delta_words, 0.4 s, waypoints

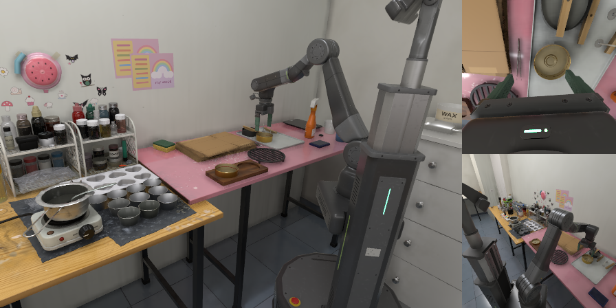R 195 421 1533, 1 100 -1, 62 0 79, 109. Base. Camera 1292, 2 36 93, 100 -5 0

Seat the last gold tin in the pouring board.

R right 13 up 2 away 30 cw 1 B500500500
